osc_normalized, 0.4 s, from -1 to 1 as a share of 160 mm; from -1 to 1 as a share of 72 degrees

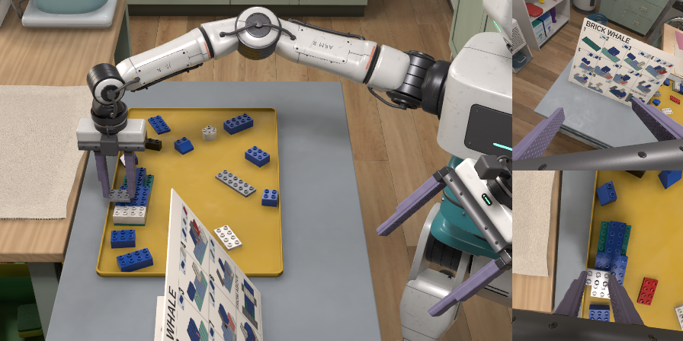R 368 -725 60, 0 0 -100, -47 88 0, 40. L 541 -53 323, 38 -53 -76, -51 -81 30, 128. Base. Camera 1401 172 1185, -68 -38 -62, -49 87 1

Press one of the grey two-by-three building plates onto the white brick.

[0.002, -0.003, -0.046, 0.000, 0.000, 0.000, 0.52, 0.000, 0.000, 0.000, 0.000, 0.000, 0.000, -1.00, 0.000, 0.000, 0.000]
